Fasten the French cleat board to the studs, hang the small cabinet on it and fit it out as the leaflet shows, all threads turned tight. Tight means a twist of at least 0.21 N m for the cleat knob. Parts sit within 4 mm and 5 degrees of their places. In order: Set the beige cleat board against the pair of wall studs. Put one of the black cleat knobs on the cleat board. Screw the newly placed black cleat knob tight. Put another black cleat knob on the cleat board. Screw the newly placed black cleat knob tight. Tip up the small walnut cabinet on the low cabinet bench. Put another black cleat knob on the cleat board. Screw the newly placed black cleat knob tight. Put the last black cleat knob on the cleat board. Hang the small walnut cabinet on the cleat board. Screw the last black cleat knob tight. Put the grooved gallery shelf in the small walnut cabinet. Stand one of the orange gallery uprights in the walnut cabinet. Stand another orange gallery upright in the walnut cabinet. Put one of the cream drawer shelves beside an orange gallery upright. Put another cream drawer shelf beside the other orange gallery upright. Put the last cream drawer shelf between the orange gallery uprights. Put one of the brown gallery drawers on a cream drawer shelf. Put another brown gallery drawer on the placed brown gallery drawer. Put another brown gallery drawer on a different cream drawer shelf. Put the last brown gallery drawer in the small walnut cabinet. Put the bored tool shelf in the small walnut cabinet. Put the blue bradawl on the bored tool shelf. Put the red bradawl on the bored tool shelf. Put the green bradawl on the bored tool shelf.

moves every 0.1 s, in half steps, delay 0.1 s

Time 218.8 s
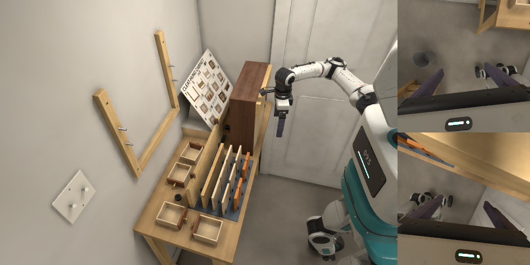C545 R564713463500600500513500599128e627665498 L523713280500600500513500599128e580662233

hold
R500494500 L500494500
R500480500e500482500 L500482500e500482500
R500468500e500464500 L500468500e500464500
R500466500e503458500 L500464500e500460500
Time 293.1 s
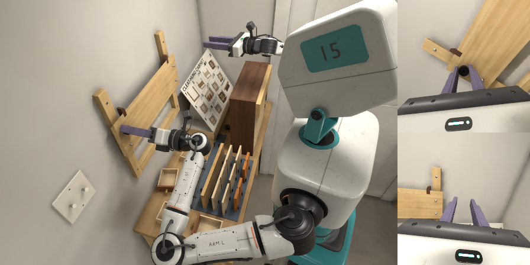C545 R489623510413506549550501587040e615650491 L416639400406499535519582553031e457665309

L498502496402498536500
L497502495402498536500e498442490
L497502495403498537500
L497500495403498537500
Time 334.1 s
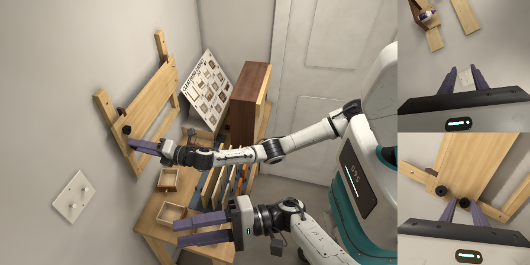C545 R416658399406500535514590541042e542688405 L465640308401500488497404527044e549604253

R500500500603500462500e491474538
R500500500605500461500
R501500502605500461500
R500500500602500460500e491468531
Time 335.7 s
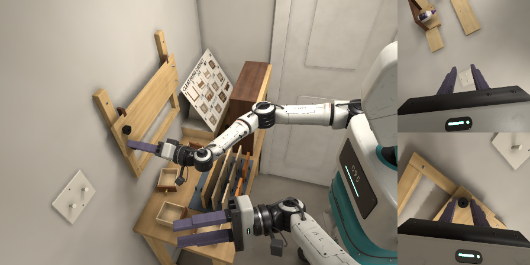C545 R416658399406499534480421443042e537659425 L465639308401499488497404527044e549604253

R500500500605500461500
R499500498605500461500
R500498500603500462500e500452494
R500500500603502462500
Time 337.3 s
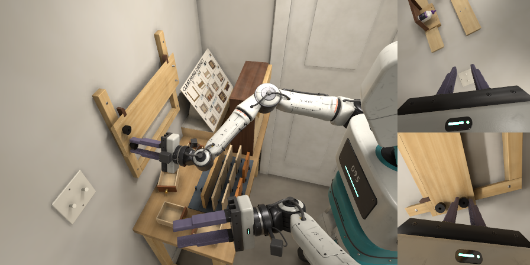C545 R416658399406500534486592462029e536637420 L465639308401500488497404527044e549604253

hold
R500498500476500509500
R500498500434500524500e499516509
R500498500406500534500
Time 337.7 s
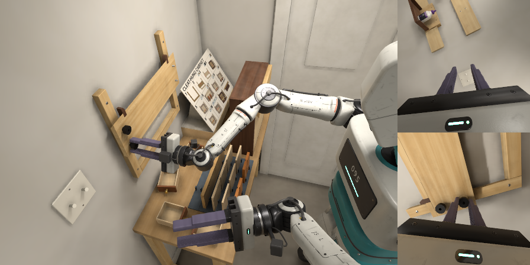C545 R416658399406500534484588455029e536638421 L465639308401500488497404527044e549604253

R500498500399500537500
R500498500397500538500
R500498500395500539500
R500498500395500539500
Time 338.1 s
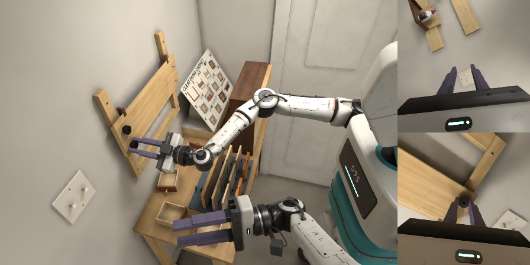C545 R416658399406500534467529410029e536645424 L465639308401500488497404527044e549604253

R499498498397500538500e501538504 Le500498500
R499498498397500538500
R499498498397500538500
R499498496395500539500
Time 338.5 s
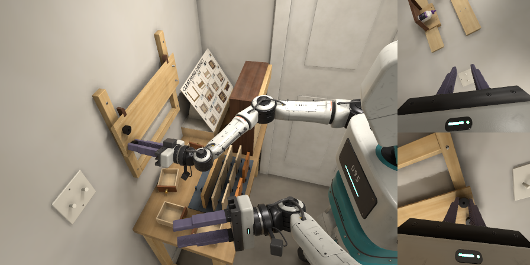C545 R416658399406500534471448420029e536655425 L465639308401500488497404527044e549604253

R499498496395500539500e505536496
R499498496397500538500
R499498496397500538500
R499496496396500541500
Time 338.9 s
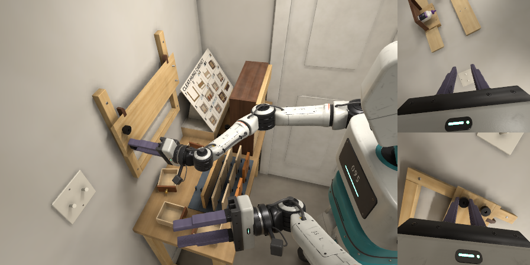C545 R416658399406500535494402483029e537663424 L465639308401500488497404527044e549604253

R499496496396500541500e504534483
R499496496397500538500
R499496496398500540500
R499494496396500541500
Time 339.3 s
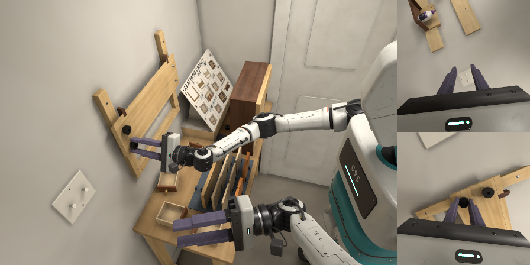C545 R416658399406500535521421557029e538672421 L465639308401499488497404527044e549604253

R499494496396500541500
R499494496398500540500e505526474
R499494496398500540500
R499494498396500541500
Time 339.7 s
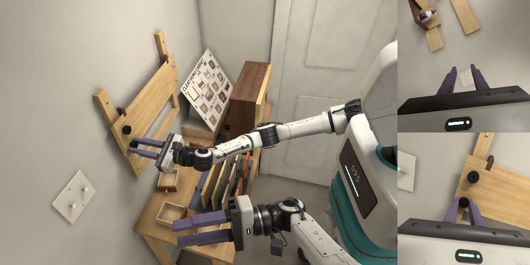C545 R416659399406500535534492594029e540680416 L465640308401500488497404527044e549604253

R499494498396500541500
R499494498398500540500e508522467
R499494498398500540500
R499494498395500539500
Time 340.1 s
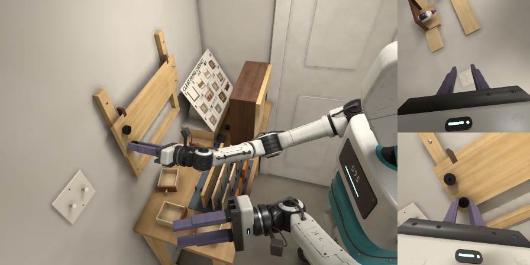C545 R416658399406500534527561574029e542686408 L465639308401500488497404527044e549604253

R500496500395500539500e507514463
R500496500398500540500
R500496500397500538500
R500496500419500529500
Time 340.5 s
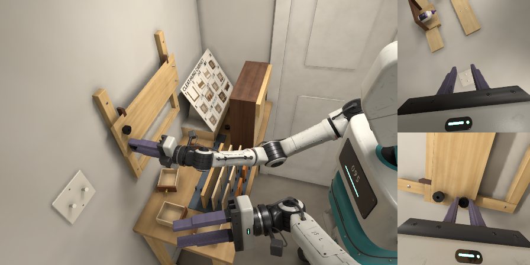C545 R416658399406500534499600498029e544689400 L465639308401500488497404527044e549604253

R500498500461500515500
hold
hold
hold
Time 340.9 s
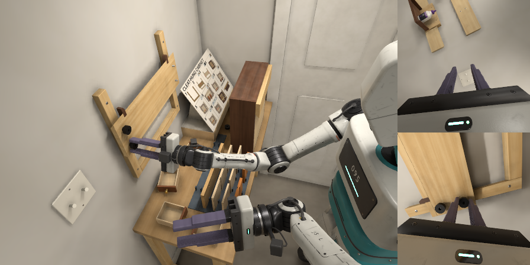C545 R416658399406500534486591462029e545690395 L465639308401500488497404527044e549604253

hold
hold
hold
R500496500
hold
hold
R500496500500500500515
R500496500500500500513
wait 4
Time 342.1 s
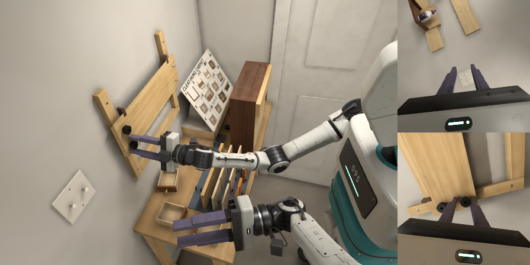C545 R416657399406499534486591462042e544690395 L465639308401499488497404527044e549604253

R500506500522502491500e497498514
R500504500566502476500
R500502500594500466500
R500500500603500462500
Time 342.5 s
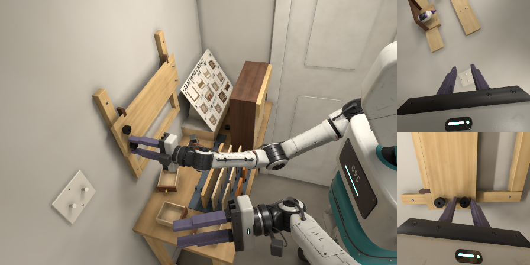C545 R416657399406499535493598484042e544689398 L465640308401500488497404527044e549604253

R500498500605500461500e489482543
R498502501604500459500
R499500503602500460500
R500500500603500462500
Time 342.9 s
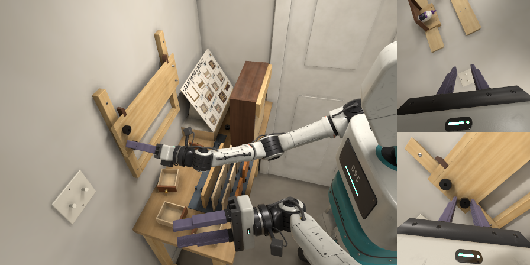C545 R416658399406500535524572565042e542686407 L465639308401499488497404527044e549604253

R500500500603500462500e491472538
R500500500603500462500
R500500500603500462500
R499500498603500462500
